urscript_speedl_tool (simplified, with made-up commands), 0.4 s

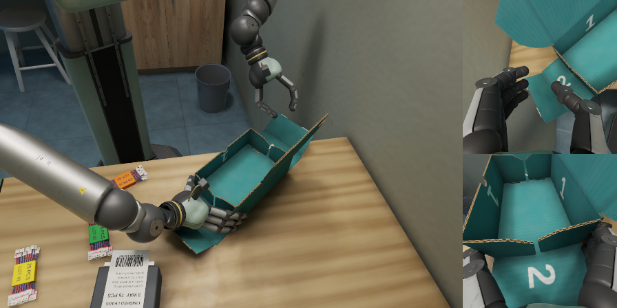R 25 686 401, 63 53 56, 67 -2 -74, 126, tips 0 -90 134, 23 79 143, 0 78 144, -23 78 143. L 193 574 639, 52 65 -56, -84 52 -18, 36, tips 0 27 145, 23 -26 146, 0 -26 147, -23 -26 147. Base. Camera 1515, 7 77 63, 100 -9 0

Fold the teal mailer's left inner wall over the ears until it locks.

right: speedl(in_tool([0.000, 0.000, 0.000, 0.00, 0.00, 0.00]), a=5)
right: rq_move(1)
right: set_thumb([0.000, 0.000, 0.000])
right: set_index([0.000, 0.000, 0.000])
right: set_middle([0.000, 0.000, 0.000])
right: set_ring([0.000, 0.000, 0.000])
left: speedl(in_tool([-0.179, 0.048, -0.022, 0.07, -0.05, -1.19]), a=5)
left: rq_move(183)
left: set_thumb([0.000, 0.000, 0.000])
left: set_index([0.000, 0.000, 0.000])
left: set_middle([0.000, 0.000, 0.000])
left: set_ring([0.000, 0.000, 0.000])
set_base([0.000, 0.000, 0.000])
